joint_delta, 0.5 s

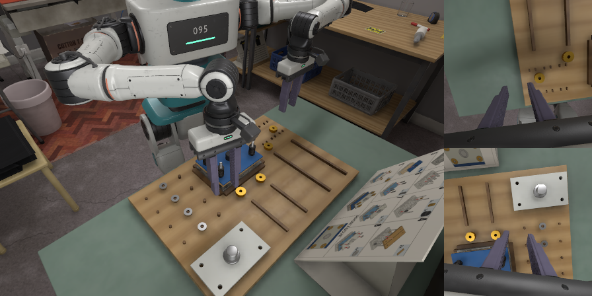R joints 98 29 -88 79 -89 93 -127, 560 -158 127, 11 0 -99, -5 -100 -1, 39. L joints 105 56 -95 125 -79 91 -99, 359 212 103, 0 0 -100, 20 -98 0, 42. Torso joints 331. Base. Camera 890 -369 619, -62 38 -69, 51 86 1

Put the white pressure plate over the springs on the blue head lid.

R465405488196463444290500 B500500500
